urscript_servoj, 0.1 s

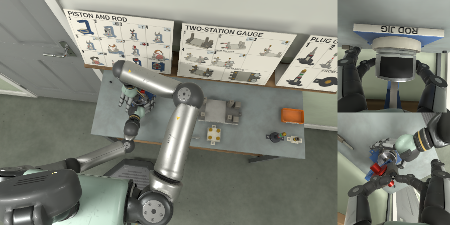R joints 103 16 -112 93 -71 12 19, 534 -56 219, 0 1 -100, -85 53 1, 7, tips 0 -14 129, 23 84 143, 0 10 131, -23 84 143. L joints 10 -3 -61 81 56 -35 -84, 567 -60 55, 87 -2 -50, 2 100 1, 77, tips 0 52 145, 23 -78 145, 0 -43 144, -23 -77 145. Torso joints 848. Base. Camera 160 -266 1307, 27 3 -96, 11 -99 0
servoj([1.8034, 0.2772, -1.9488, 1.6252, -1.2340, 0.2046, 0.3349]) # right
rq_move(241) # right
set_thumb([0.000, -0.014, 0.129]) # right
set_index([0.023, 0.084, 0.143]) # right
set_middle([0.000, 0.010, 0.131]) # right
set_ring([-0.023, 0.084, 0.143]) # right
servoj([0.1702, -0.0469, -1.0658, 1.4136, 0.9800, -0.6040, -1.4667]) # left
rq_move(99) # left
set_thumb([0.000, 0.052, 0.145]) # left
set_index([0.023, -0.078, 0.145]) # left
set_middle([0.000, -0.043, 0.144]) # left
set_ring([-0.023, -0.077, 0.145]) # left
set_torso([0.848])
set_base([0.000, 0.000, 0.0000])

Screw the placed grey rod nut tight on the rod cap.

servoj([1.8065, 0.2732, -1.9579, 1.6279, -1.2249, 0.2021, 0.8210]) # right
rq_move(255) # right
set_thumb([0.000, -0.008, 0.125]) # right
set_index([0.023, 0.083, 0.143]) # right
set_middle([0.000, 0.000, 0.125]) # right
set_ring([-0.023, 0.089, 0.140]) # right
servoj([0.1695, -0.0468, -1.0658, 1.4129, 0.9792, -0.6026, -1.4654]) # left
rq_move(129) # left
set_thumb([0.000, 0.037, 0.144]) # left
set_middle([0.000, -0.022, 0.141]) # left
set_base([0.000, 0.000, 0.0001])
